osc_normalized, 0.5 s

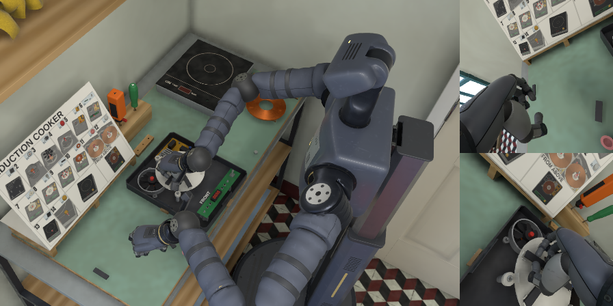R 527 17 880, -3 -10 -99, 96 -29 0, 3, tips 17 34 106, 18 59 108, 6 45 63, -10 42 56, -22 42 51. L 491 311 963, 0 0 -100, -100 -7 0, 14, tips 18 -26 107, 17 -67 108, 6 -44 74, -10 -40 66, -21 -39 59. Base. Camera 209 910 2253, 9 -61 -79, -96 -25 8

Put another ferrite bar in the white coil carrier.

[0.003, 0.024, -0.011, 0.000, 0.000, 0.000, 1.00, 0.000, 0.000, 0.000, 0.000, 0.000, 0.000, 0.000, 0.000, 0.000, 0.000, 0.000, 0.000, 0.000, 0.000, 0.000, 0.000, 0.000, 0.000, 0.000, 0.000, 0.000, 0.71, 0.000, 0.000, 0.000, 0.000, 0.000, 0.000, 0.000, 0.000, 0.000, 0.000, 0.000, 0.000, 0.000, 0.000, 0.000, 0.000, 0.000, 0.000]
